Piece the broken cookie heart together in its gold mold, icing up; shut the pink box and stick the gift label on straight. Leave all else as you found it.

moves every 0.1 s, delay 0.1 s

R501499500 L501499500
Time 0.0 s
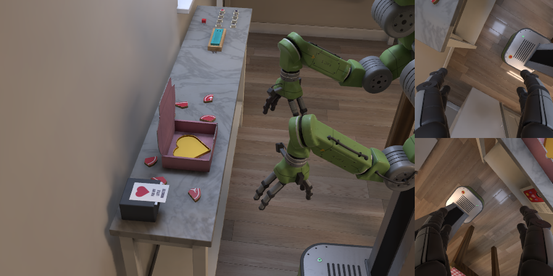C540 R564739562499600490435507576126t518426647i518574647m482574647r482426647e635706578 L555747479489599505593508535126t518574647i518426647m482426647r482574647e630719480

B503498500
R501500500 B511492500
B521484500
B531476500
B539470500
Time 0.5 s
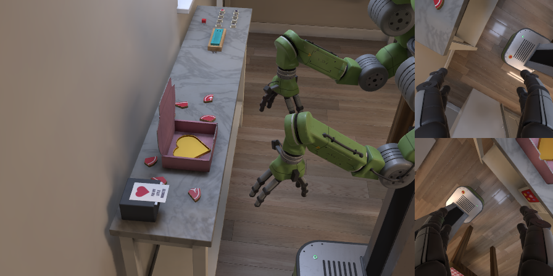C540 R560738565499600491435506576126t518426647i518574647m482574647r482426647e631706582 L550746483489599506593509535126t518574647i518426647m482426647r482574647e625719484

B545466500
B548464500
B549463501
B547464501
B543467500
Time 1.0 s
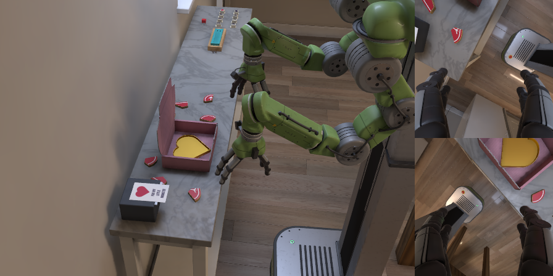C540 R532739591500600490435507576126t518426647i518574647m482574647r482426647e603706607 L522747508490599505593508535126t518574647i518426647m482426647r482574647e598719509

B536472500
B529478500
B520486500
B509494500
hold
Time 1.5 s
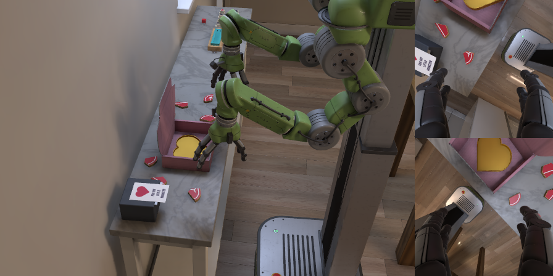C540 R518739603500599490435508576126t518426647i518574647m482574647r482426647e591706618 L509747520490599505593508535126t518574647i518426647m482426647r482574647e585719520

hold
hold
hold
hold
hold
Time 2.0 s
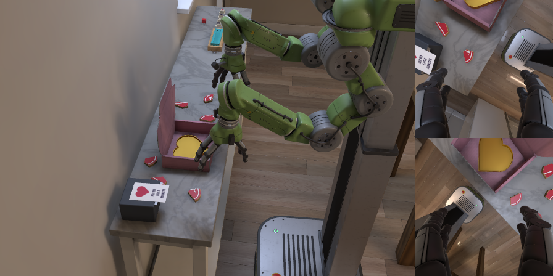C540 R520739601499600491435507576126t518426647i518574647m482574647r482426647e590706618 L510746518489599505593508535126t518574647i518426647m482426647r482574647e585719520

hold
hold
hold
R502501499 L502501499
R501507500e499507500 L501507500e499508500
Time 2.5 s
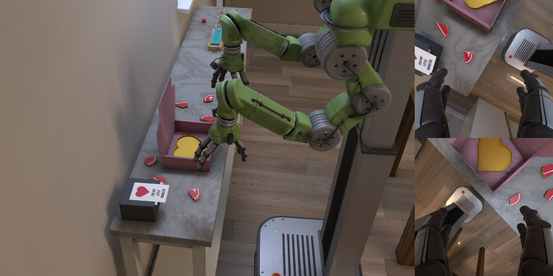C540 R520739601499600490435507576126t518426647i518574647m482574647r482426647e590706618 L510746519489599505593508535126t518574647i518426647m482426647r482574647e585719520

R500515501e500515500 L500515501e499515500
R500520501e500520500 L500520501e500519500
R500519500e500519500 L500518500e500519500
R501513500e500514500 L501513500e499514500
hold
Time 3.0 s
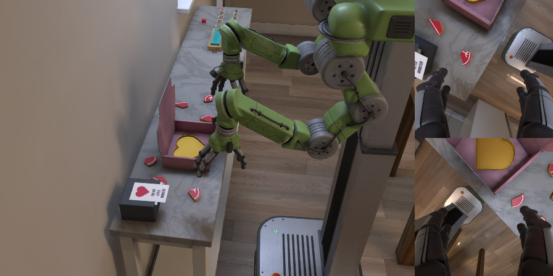C540 R519748602499600490435507576126t518426647i518574647m482574647r482426647e590715618 L510756519490599505593508535126t518574647i518426647m482426647r482574647e585728520

R502500500
hold
hold
R499501502500498500500 L501500502t500499500i500501500m500501500r500499500
R491505510500489501500t500506500i500494500m500494500r500506500 L500502514t500494500i500506500m500506500r500494500
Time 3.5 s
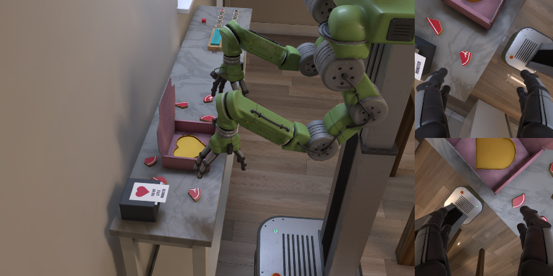C540 R519748602499600490435507575126t518426647i518574647m482574647r482426647e590715618 L510756519489599505593508535126t518574647i518426647m482426647r482574647e585728520

R484509519501480502500t500512500i500489500m500489500r500511500 L500505528500500499500t500488500i500512500m500512500r500488500
R481511523501473503500t500511500i500489500m500489500r500511500 L500507540499500499500t500489500i500512500m500512500r500488500
R481510523501470503500t500509499i500489499m500490499r500511499 L500509547499500498500t500491500i500511500m500511500r500489500
R482509521502470503500t500506500i500489500m500489500r500511500 L500509549500500498500t500494500i500511500m500511500r500489500
R484508519502469503500t500505500i500489500m500489500r500511500 L499509549500500498500t500495500i500511500m500511500r500489500
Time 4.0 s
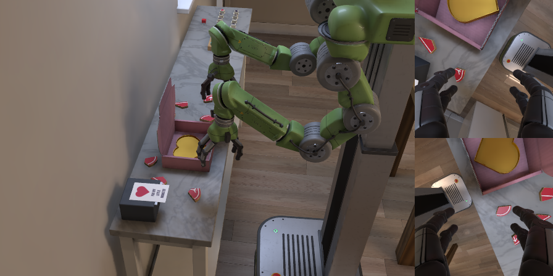C540 R510754612500600492408504539102t518440647i518558647m482559647r482442647e584715618 L509760538492600503593506535102t518559647i518442647m482442647r482558647e582731521

R486508517501469503500t500505500i500488500m500488500r500512500 L496511545500500498500t500495500i500511500m500511500r500489500
R486507517501469503500t500507500i500489500m500489500r500511500 L491513536500500498500t500493500i500511500m500511500r500489500
R486507516502469503500t500508500i500489500m500489500r500511500 L483513506500499498500t500492500i500511500m500511500r500489500
R487507516502469503500t500509500i500488500m500488500r500512500 L476511474500499498500t500491500i500512500m500512500r500488500
R487507515501469503500t500509500i500489500m500489500r500511500 L475510458500500498500t500491500i500510500m500510500r500490500
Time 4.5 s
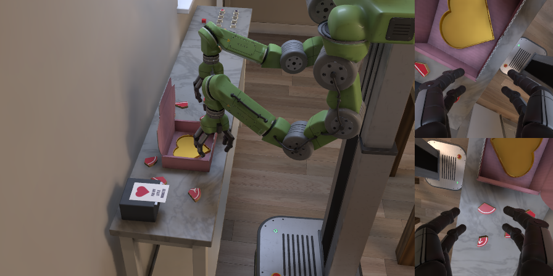C540 R501758622500600494402499480075t518451647i518542647m482542647r482458647e576714620 L503767552496600501593503536074t518549647i518459647m482459647r482542647e572734526

R487507514501469502500t500509500i500495500m500495500r500505500 L476508456500500499500t500491500i500505500m500505500r500495500
R488507514502469502500t500508500i500496500m500496500r500504500 L477508457499500499500t500492500i500503500m500503500r500497500
R488506515502469502500t500506500i500499500m500499500r500501500 L479508461499500499500t500500499i500502500m500502500r500498500
R487507516501469502500t500503500i500492499m500492499r500508499 L483506468499500499500t500497499i500509498m500509498r500491498
R487507516501469502500t500502500i500499500m500498500r500501500 L488504476t500497500i500501500m500501500r500499500
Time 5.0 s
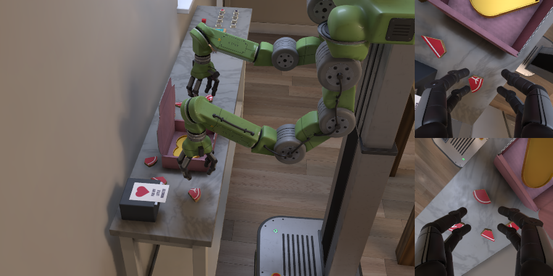C540 R493763630501600496430497428054t518463647i518533647m482534647r482467647e569712622 L490772529500600501593500536057t518539646i518467647m482467647r482533647e564734523

R487507517502469502500i500498500m500498500r500502500 L494502487t500495500
R486507517502469501500t500506499i500495499m500495499r500505499 Lt500499500i500498500m500498500r500502500
R485507518501469501500t500502500i500501500m500502500r500499500 Lt500497500i500498500m500498500r500502500
R485508518501469501500t500502500
R483509520502469502500
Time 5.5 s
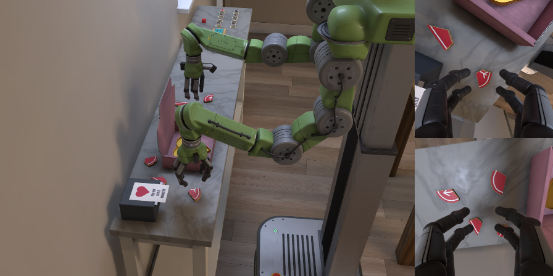C540 R484767639501600498483498401046t518467646i518529646m482529646r482471646e560710625 L487773524500600500593500536051t518534646i518468646m482468646r482532646e561734521

R481510522501470502500t500501500i500502500r500498500
R482509521501474501500
R485508518501480501500
R492504511501489501500
R498500503
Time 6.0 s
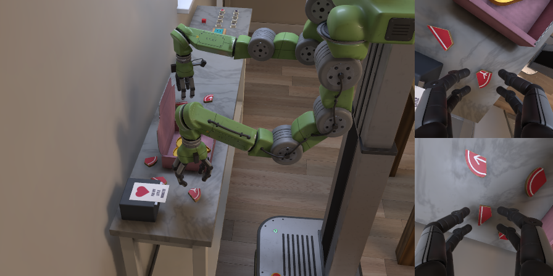C540 R474773650501600499530499405048t518468647i518532646m482532647r482468646e549707631 L487773525500600500593500536050t518533646i518467647m482467647r482533647e561734521

hold
R502499499
hold
hold
L501506499
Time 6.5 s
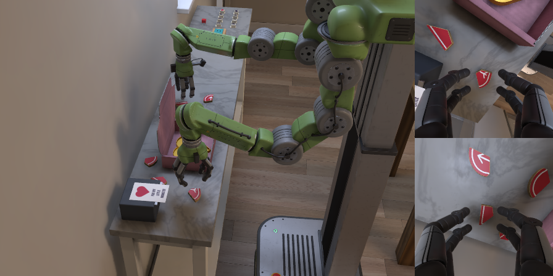C540 R474773650500600500531500405048t518468647i518532646m482532647r482468646e549707631 L488773525500600500593500536050t518533646i518467647m482467647r482533647e561734521

L501513498
L501518498
L502521498
L503520497
L502515497
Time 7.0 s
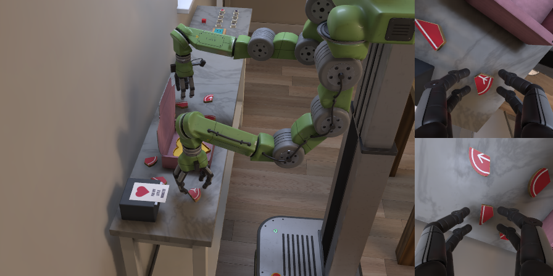C540 R474773650500600500531500405048t518468647i518532646m482532647r482468646e549707631 L488782524500600500593499536050t518533646i518467647m482467647r482533647e562738521

L502511499
L501508500
hold
hold
hold
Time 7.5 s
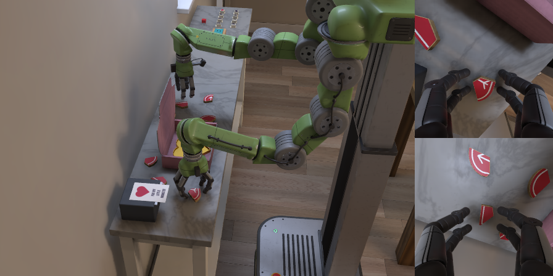C540 R474773650500600500531500405048t518468647i518532646m482532647r482468646e549707631 L488786523500600500593500536050t518533646i518467646m482467646r482533646e564739521

Lt500497500i500502500m500502500r500498500
L501501500t500492500i500508500m500508500r500492500
Lt500499500i500502500m500502500r500498500
Lt500496499i500508499m500508499r500492499
Lt500492498i500513497m500513497r500486497
Lt500490498i500514497m500514497r500485497
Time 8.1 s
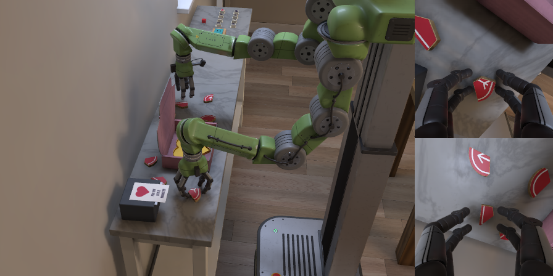C540 R474773650500600500531500405048t518468647i518532646m482532647r482468646e549707631 L488786523500600500593500536038t518527646i518473646m482473646r482528646e564739521

L502500499
Lt500500499i500501500m500506499r500494499
Lt500508501i500490502m500498500r500502500
Lt500513502i500484503m500492501r500508501
Lt500511502i500485502m500491501r500509501
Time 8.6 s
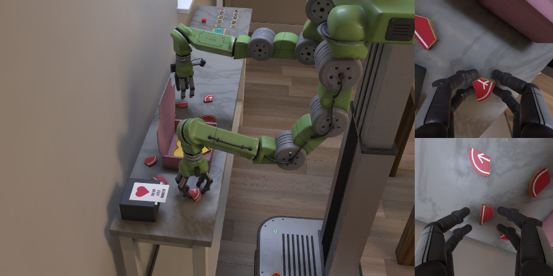C540 R474773650500600500531500405048t518468647i518532646m482532647r482468646e549707631 L488786523500600500593500536029t518524645i518479645m482475645r482525645e564739521

Lm500490501r500509501
Li500493501m500492501r500507501
Li500495501m500493501r500506501
Li500496501
hold
hold
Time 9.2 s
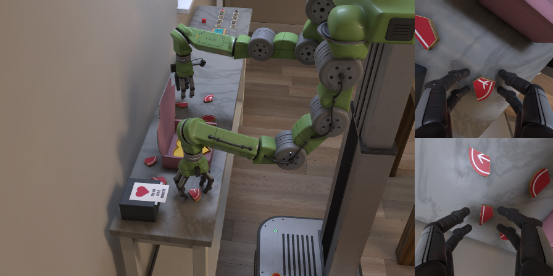C540 R474773650500600500531500405048t518468647i518532646m482532647r482468646e549707631 L488786523500600500593500536050t518533646i518467647m482465647r482534647e564739521

L500491499499503500500t500504500i500493500m500494500r500507500
L499481498497508501500i500492500
L498481498494515503500i500497500m500499500r500502500
L499487498492522503500i500501500m500502500r500498500
L498491497490525502500m500503500r500497500
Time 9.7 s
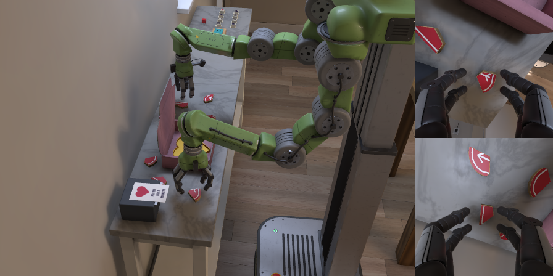C540 R474773650500600500531500405048t518468647i518532646m482532647r482468646e549707631 L487780522497600494598504519060t518536646i518461647m482460647r482540647e564738521

L497493496490525502500i500502500
L497494496489525501500
L496495495488525500500
L495495494489524499500
L495496493489522499500
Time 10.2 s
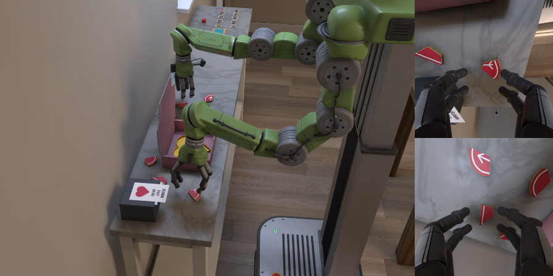C540 R474773650500600500531500405048t518468647i518532646m482532647r482468646e549707631 L485776520488597477595504470058t518537646i518463647m482463647r482537647e566737523

L498497495493513499500
L500499498498504500500
hold
L501499500500500500500
hold
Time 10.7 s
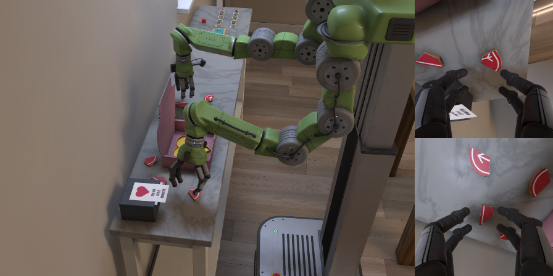C540 R474773650500600500531500405048t518468647i518532646m482532647r482468646e549707631 L484775518485595471589500455058t518537646i518463647m482463647r482537647e566737524

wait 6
Lt500509500i500504500m500504500r500506500
hold
Lt500509500i500504500m500504500r500506500
Lt500508500i500504500m500504500r500506500
Li500504500m500504500r500506500
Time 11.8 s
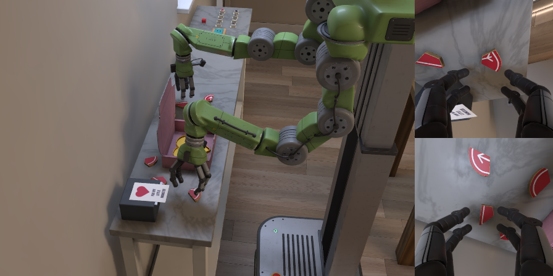C540 R474773650500600500531500405048t518468647i518532646m482532647r482468646e549707631 L484775518485595471589500454064t518546646i518466647m482466647r482543647e566737524

Lt500505500i500504500m500504500r500506500
Lt500504500i500504500m500504500r500506499
Lt500504500i500504500m500504500r500505500
Li500504500m500504500r500504500
Li500504500m500504500r500503500
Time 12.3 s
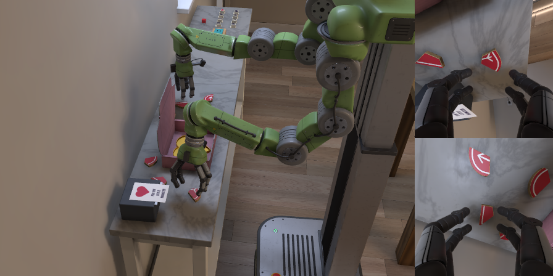C540 R474773650500600500531500405048t518468647i518532646m482532647r482468646e549707631 L484775518485595471589500454066t518554647i518472647m482472647r482551646e566737524

Li500504500m500504500
Li500504500m500504500
L501500499t500499500i500504500m500504500
L501507499
L501514500
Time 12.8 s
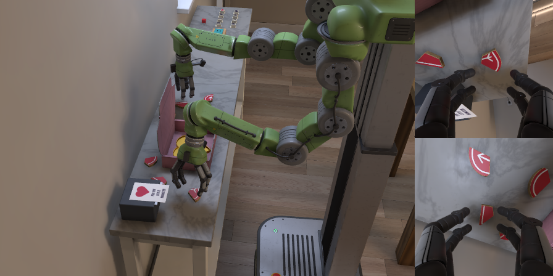C540 R474773650500600500531500405048t518468647i518532646m482532647r482468646e549707631 L484775518485595471589500454061t518555647i518477647m482477647r482554646e566737524

L501516500
L500515500
L500511499500500501500
L501508499
hold
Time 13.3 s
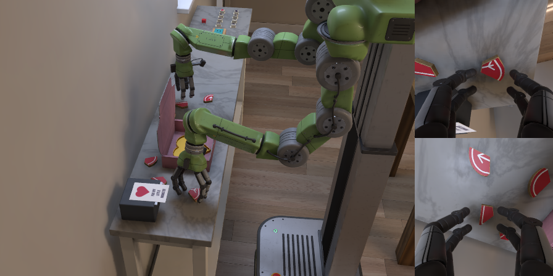C540 R474773650500600500531500405048t518468647i518532646m482532647r482468646e549707631 L483783518485595471589500455059t518554647i518479647m482479647r482554646e567739523

hold
L501500500
Li500499500
Lt500489500m500505501r500491500
Li500504501r500489501
Lt500491500m500506500r500489500
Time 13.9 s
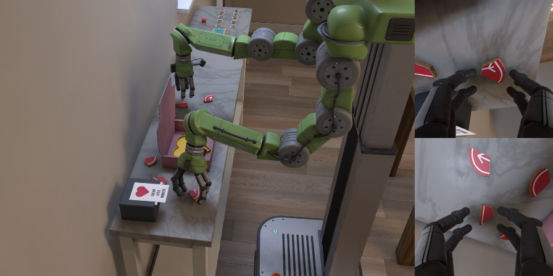C540 R474773650500600500531500405048t518468647i518532646m482532647r482468646e549707631 L483784518485595471589500455053t518548647i518479647m482481647r482550646e568739523

Li500504501m500507499r500492500
Lm500507499
Lm500507499
Lm500506499
hold
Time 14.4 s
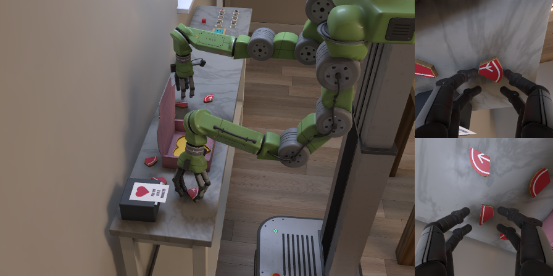C540 R474773650500600500531500405048t518468647i518532646m482532647r482468646e549707631 L483784518485595471589501455045t518543647i518481648m482490647r482540647e568739523

hold
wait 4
L502500499i500505500
hold
hold
Li500504500
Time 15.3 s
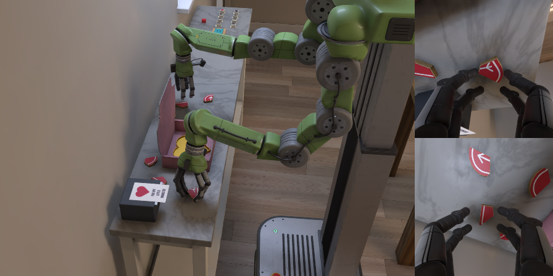C540 R474773650500600500531500405048t518468647i518532646m482532647r482468646e549707631 L483784518485595471589501455044t518543647i518483648m482493646r482540647e568739523

hold
Lt500499500
Lt500498500
hold
Lt500497500
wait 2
L501493499
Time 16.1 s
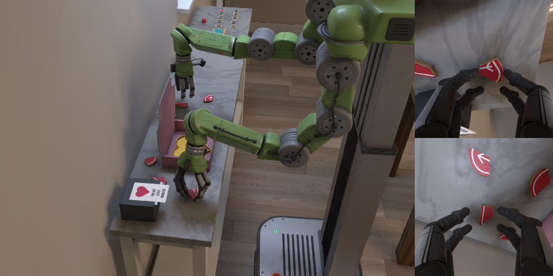C540 R474773650500600500531500405048t518468647i518532646m482532647r482468646e549707631 L483784518485595471589501455043t518542647i518483649m482493646r482540647e568739523

L501483499
L500469501500502500500
L500460505500505499500i500504500
L498461520501513498500t500499500
L496468536502521498500t500499499
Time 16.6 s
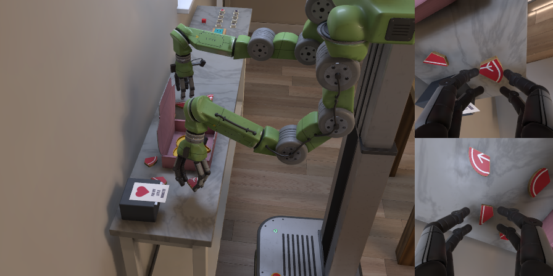C540 R474773650500600500531500405048t518468647i518532646m482532647r482468646e549707631 L483770520484595473586500449043t518542647i518484650m482494646r482540647e566736524

L495481547502527498500i500505499
L494493551501531498500
L495499551501532500500
L496500551501531501500
L497500552501531502500
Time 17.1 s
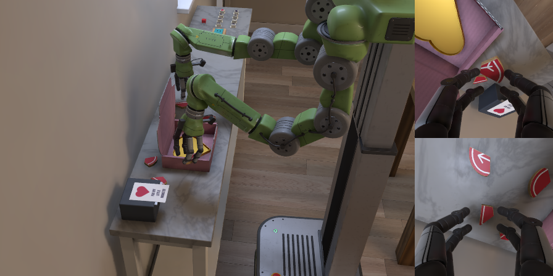C540 R474773650500600500531500405048t518468647i518532646m482532647r482468646e549707631 L479763547475596486547499412043t518544646i518485650m482494646r482540647e562733529

L498504552501530502500
L499517544500525502500
L499531531500518503500
L500533516501509502500
L500527505
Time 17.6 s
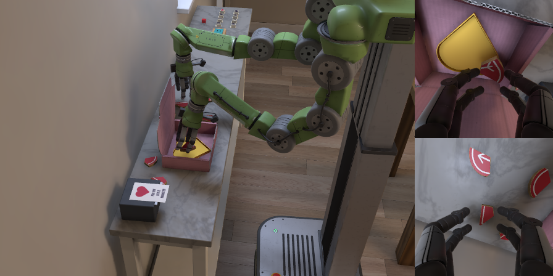C540 R474773651500600500531500405048t518468647i518532646m482532647r482468646e549707631 L477773570468595497504499400043t518544646i518485650m482494646r482540647e561734535

L501516499
hold
L501500499
hold
hold
L500501499500500497500
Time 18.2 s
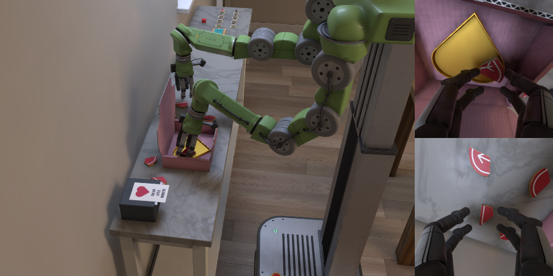C540 R474773650500600500531500405048t518468647i518532646m482532647r482468646e549707631 L477778570468595499504500400043t518544646i518485650m482494646r482540647e563736534

L499502498500500493500
L498505498501500492500
L499507498501500492500
L500507499
L500505499
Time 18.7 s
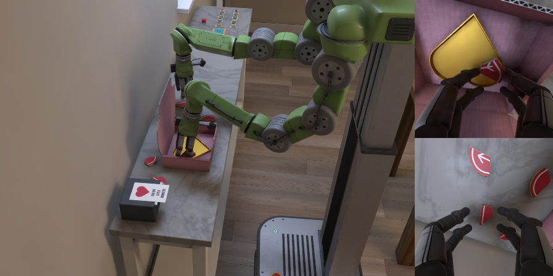C540 R474773650500600500531500405048t518468647i518532646m482532647r482468646e549707631 L476781570479598499504500400043t518544646i518485650m482494646r482540647e557734536

L501502499
hold
hold
hold
hold
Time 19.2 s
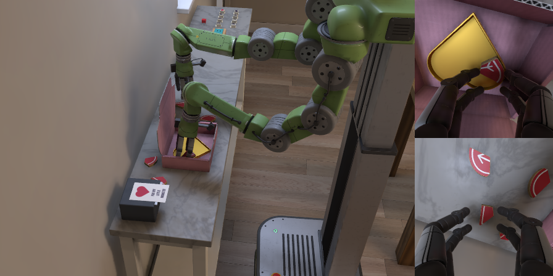C540 R474773650500600500531500405048t518468647i518532646m482532647r482468646e549707631 L476782570480598500504500400043t518544646i518485650m482494646r482540647e557734536

hold
Lt500511500i500497500
Lt500515499i500495500
Lt500516498i500494500
Lt500504500i500497499
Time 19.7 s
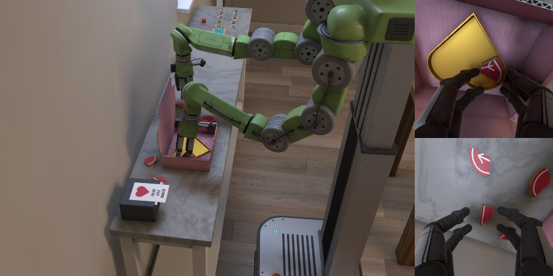C540 R474773650500600500531500405048t518468647i518532646m482532647r482468646e549707631 L476782570480598499504500400053t518553646i518484650m482494646r482540647e557734536

Lt500496501
Lt500493502i500501499
Li500500499
Li500500499
Li500499499
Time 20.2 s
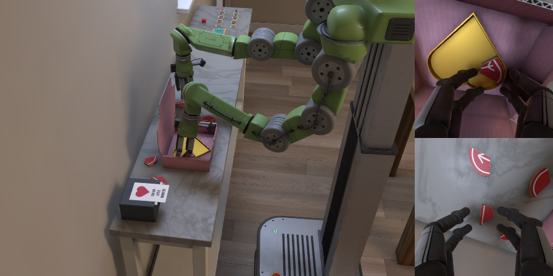C540 R474773650500600500531500405048t518468647i518532646m482532647r482468646e549707631 L476782570480598500504500400055t518553647i518481648m482494646r482540647e557734536

Li500499499
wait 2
R502505498 L501483499t500491500i500486500m500473501r500495500
R503512497 L501467498500502500500t500485500
R503517496 L500458491499510501500t500486500m500478500r500495500
R503520496 L499457482497519503500t500489500i500496499r500496500
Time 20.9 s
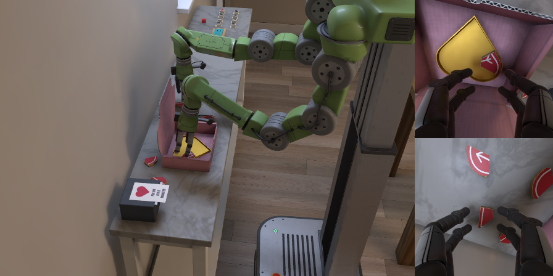C540 R475776650500600500531500405048t518468647i518532646m482532647r482468646e549708631 L476773569479598500500500400056t518541647i518469647m482472647r482536647e556733536

R503519496500499501500 L498464473496526505500t500500499i500504499m500503499r500494499
R503515496 L497475467495529505500t500498500i500500499m500499500r500499500
R502511497 L496483465494530505500t500497500i500499500
R501507498501500500500 L496486466494530506500
R501503499 L497488467493530507500t500498500
